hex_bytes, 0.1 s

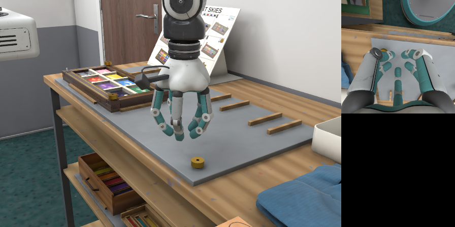R 24 288 670, -1 100 1, 25 -1 97, 34, tips 0 -25 147, 24 -7 147, 14 20 147, -15 20 146, -24 -7 147. Base. Camera 369, 0 36 93, 100 0 0

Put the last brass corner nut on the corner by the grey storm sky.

7857918657FD7FE813C8B800800800800800800800800800800800800800800800800800800
